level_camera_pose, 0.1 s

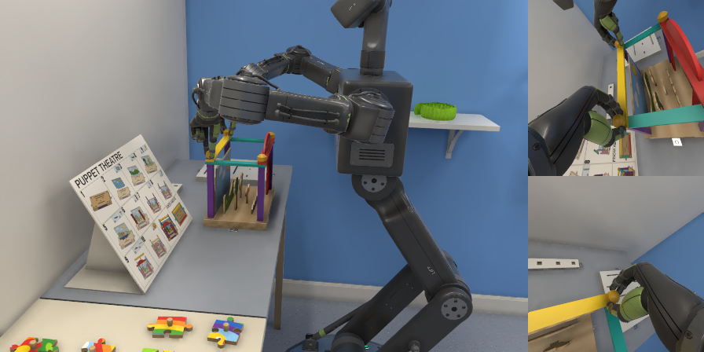R -115 385 1592, -1 100 0, -68 -1 73, 19, tips 14 30 124, 23 64 125, 6 65 125, -10 43 56, -22 42 51. L -145 385 1323, -1 100 0, 26 0 -96, 19, tips 16 -29 124, 24 -62 125, 7 -63 126, -10 -43 56, -22 -41 51. Base. Camera 1413, 1 32 95, 100 -2 0
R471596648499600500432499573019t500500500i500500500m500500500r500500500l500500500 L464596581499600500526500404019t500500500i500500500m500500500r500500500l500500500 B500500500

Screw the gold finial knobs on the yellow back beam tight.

R471596648500600500463500593004t502511496i500495498m501493498l501499500 L464596581501600500490500400004t498491497i499504499m499506498l501501501
